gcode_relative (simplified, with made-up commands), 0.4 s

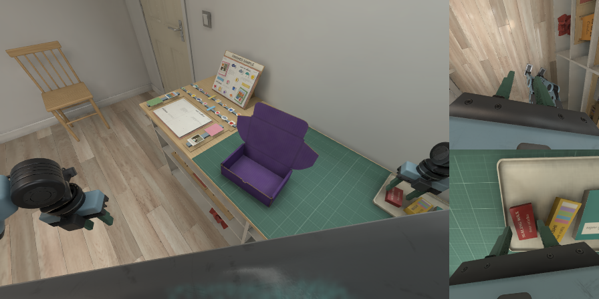R 325 -699 42, 1 1 -100, -72 -69 -2, 53. L 334 298 137, 1 -1 -100, 8 -100 2, 40. Base. Camera 105 -12 631, 66 -11 -74, -16 -99 0

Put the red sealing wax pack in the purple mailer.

T1 G91 G1 X0.9 Y-0.6 Z-18.5
